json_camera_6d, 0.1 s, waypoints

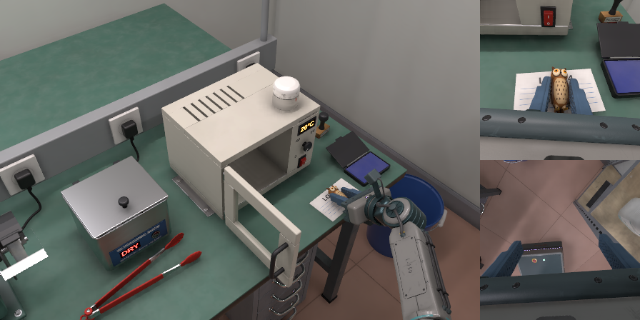R 899 -61 1010, -1 70 72, 100 8 -6, 110. L 250 87 1147, -46 -17 87, 85 -37 37, 26. Camera 1652, 1 -70 -72
{"right": {"position": [0.899, -0.061, 1.010], "rotation": [0.097, -0.712, 0.695, 0.995, 0.075, -0.062], "gripper": 0.110}, "left": {"position": [0.250, 0.087, 1.147], "rotation": [-0.261, -0.914, -0.312, 0.851, -0.370, 0.373], "gripper": 0.026}}

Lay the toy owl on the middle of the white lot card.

{"right": {"position": [0.898, -0.062, 1.010], "rotation": [0.098, -0.713, 0.695, 0.995, 0.075, -0.062], "gripper": 0.110}, "left": {"position": [0.250, 0.087, 1.146], "rotation": [-0.260, -0.914, -0.312, 0.851, -0.370, 0.373], "gripper": 0.048}}
